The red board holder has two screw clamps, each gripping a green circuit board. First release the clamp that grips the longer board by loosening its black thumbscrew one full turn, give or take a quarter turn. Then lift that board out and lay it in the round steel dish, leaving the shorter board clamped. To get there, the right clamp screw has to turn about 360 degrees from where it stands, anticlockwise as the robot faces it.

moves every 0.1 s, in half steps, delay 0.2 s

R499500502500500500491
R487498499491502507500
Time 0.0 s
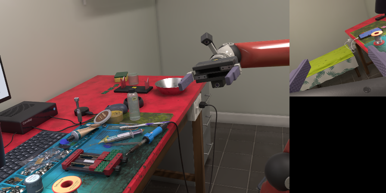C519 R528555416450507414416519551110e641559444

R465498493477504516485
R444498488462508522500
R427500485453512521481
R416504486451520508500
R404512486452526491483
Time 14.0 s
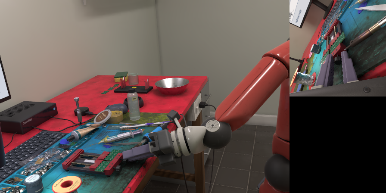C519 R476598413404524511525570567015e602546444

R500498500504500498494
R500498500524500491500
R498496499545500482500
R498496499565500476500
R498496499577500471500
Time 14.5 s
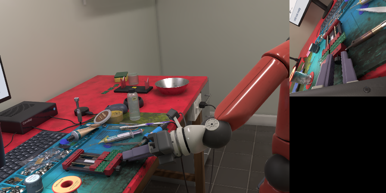C519 R476598413405527514528561574015e602546444

R498498496584498468500
R498498496585498469500
R498498496585498469500
R498500496583498470500
R498500496577498471500
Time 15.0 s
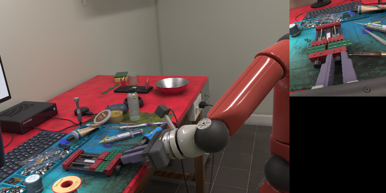C519 R475598412414534537536490593015e593546439

R498500496569500473500
R499500497551500481500
R498500499532498489510
R500500500515498495505
hold
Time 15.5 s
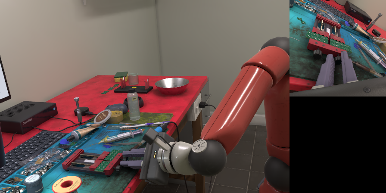C519 R475598411421525555527433569015e581547433

hold
hold
R501498503500500500500
hold
hold
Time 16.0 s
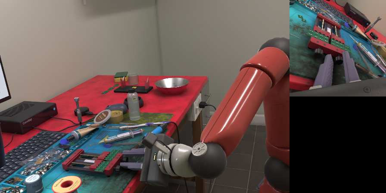C519 R475598411421524556525430566020e580547433

R510490492499498502500
R517480482497492505500
R517476487493476512500
R510476499489458519500
R505478512489448519500
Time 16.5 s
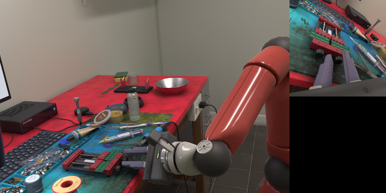C519 R477596409418523552524431568020e582547433

R502480517495444513503
R496484519501442503500e581506547
R495488520506440494500
R492494521510442483500
R491498523515448474503
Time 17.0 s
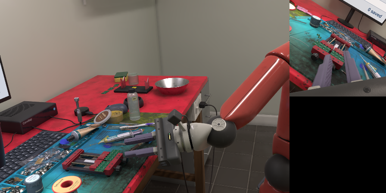C519 R477591412402516507495436577023e604547444

R488498521516454465500
R489500519514460460500
R490498517511464453500
R491500516509470449503
R491502516507474448500
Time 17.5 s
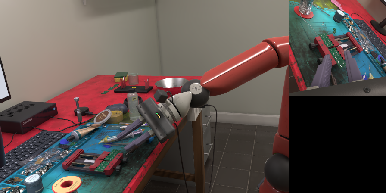C519 R474590417415544470447437557026e608548452

R492502514504478446500
R492502514500480444500
R493502512497484442500
R491504511495486441500
R492502509493490445503
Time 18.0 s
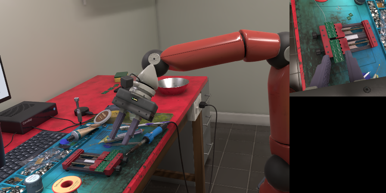C519 R471591421453578458414470540029e589546444

R498500508495494465500
R503498502
hold
R503498499500500500500e496502491
hold
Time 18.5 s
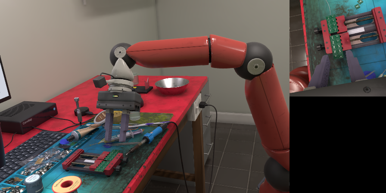C519 R469591423482587453407500536032e566550439

hold
hold
hold
hold
R503498499
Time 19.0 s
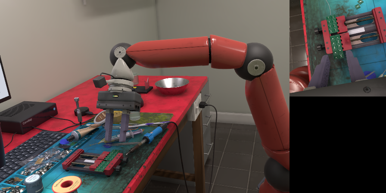C519 R469591423482587453407500536032e566550438

hold
hold
hold
R501514494
R499528490
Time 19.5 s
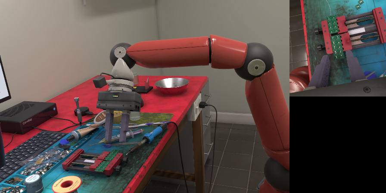C519 R469591423482587453407500536032e566550438

R499530490
R500520496
R501510498
R502504501
hold
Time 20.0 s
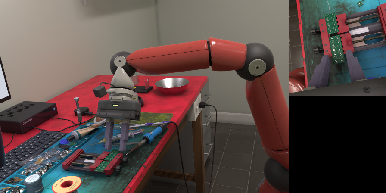C519 R469597421482587453407500536032e566550438

hold
R502498501500500500484
hold
hold
hold
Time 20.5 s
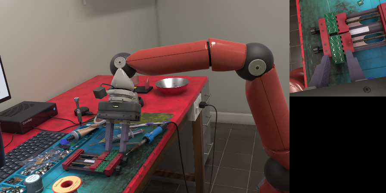C519 R469598421483587453407500536024e566550438

hold
hold
R503484499
R503470499
R503458502
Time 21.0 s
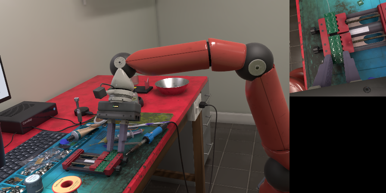C519 R469598421483587453407500536021e566550438

R503456502
R502468501
hold
hold
hold
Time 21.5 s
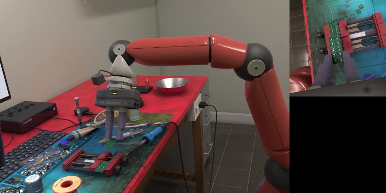C519 R469589421482587453407500536021e565550438

R509476517501508498500
R516452532503516495500
R524434554504524493500
R530432568508528491500
R535434583508532491500
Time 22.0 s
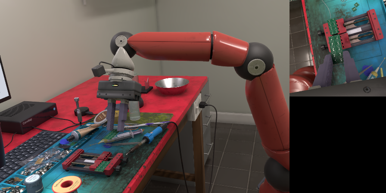C519 R471583425481588456410502543021e566550438

R538444589508534491500
R539456595505536491500
R541464596505536491500
R543472597507536492500
R541478596507538492500
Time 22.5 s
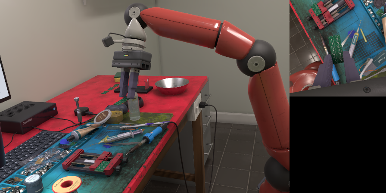C519 R479568448477592467427506568021e569549442

R541484596506538494500
R538488597507538495500
R541492596506536497500
R540494593505536499500
R539496595505538499500
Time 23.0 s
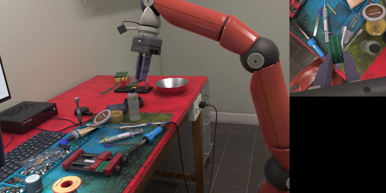C519 R490564473473595481455505589021e573548446

R539498595505538499500
R539502595504538500500
R540502593503538502500
R540506593503538502500
R539508595505538503500
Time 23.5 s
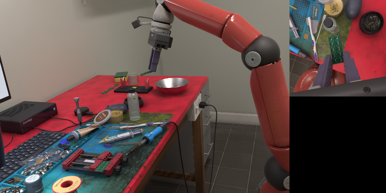C519 R500564498470595495487501599021e575548449

R539512595504538505500
R540516598504538505500
R542524599503538506500e487504511
R540530598503538506500
R539538595505536507500
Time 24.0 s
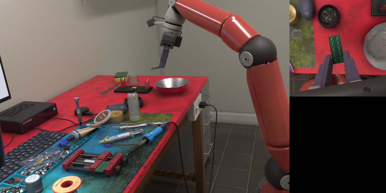C519 R510567523467594509522499598021e574548452

R539548592505536507500
R536558581504534509500
R530562568502530508500
R522556550502522508500
R517544535501516505500
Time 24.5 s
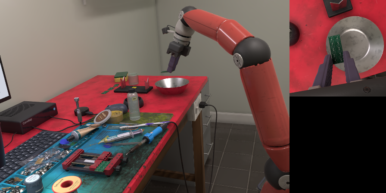C519 R519580547465591522552499586021e571549456

R510524518502510504500
hold
hold
hold
hold
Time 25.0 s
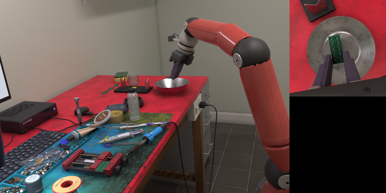C519 R522588553465590527560500580021e571550456

hold
hold
R499498497
hold
hold
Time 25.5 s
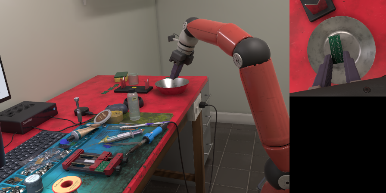C519 R522588553465590527560500580021e571550456

hold
R505518503
R507538504
R507550504
R506550501500502500500
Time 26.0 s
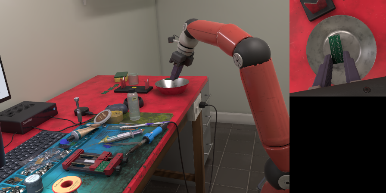C519 R522590553465590527560500580021e571549456

R506540501
R503528502
R502518501
R501512498
R501504498
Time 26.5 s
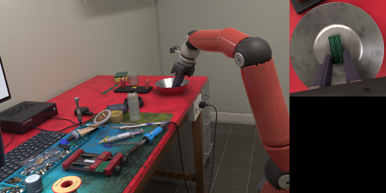C519 R523601554465590527561500579021e572549456

hold
hold
R503498499500500500510
R503498499500500500508
hold
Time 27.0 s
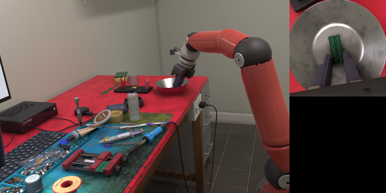C519 R523602554465590527561500579021e572549456

hold
R501488498
R503466495
R510444487500500500518
R516432477
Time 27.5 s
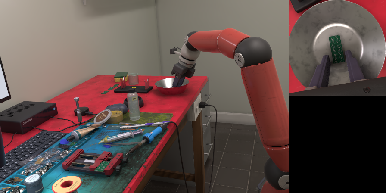C519 R523601554465590527561500579029e572549455

R522426466500500500540
R526426455500500500526
R532432449500500500535
R534440446
R532450449500500500524
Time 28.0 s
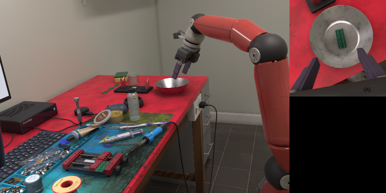C519 R528583546465590527561500579079e581547452

R528458456
R521472468
hold
R500498496
hold
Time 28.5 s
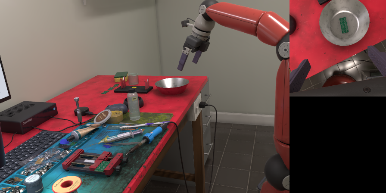C519 R535572535465590527561500579110e599546448

hold
hold
hold
hold
hold
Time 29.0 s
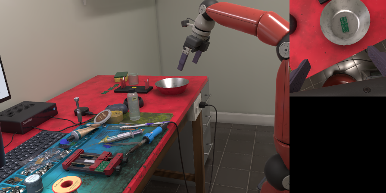C519 R535572535465590527561500579110e599546448

hold
hold
hold
hold
hold
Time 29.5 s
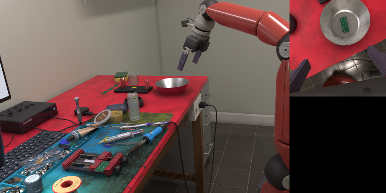C519 R535572535465590527561500579110e599546448

hold
hold
hold
hold
hold
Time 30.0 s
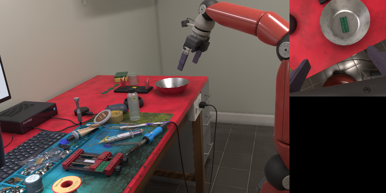C519 R535572535465590527561500579110e599546448

done
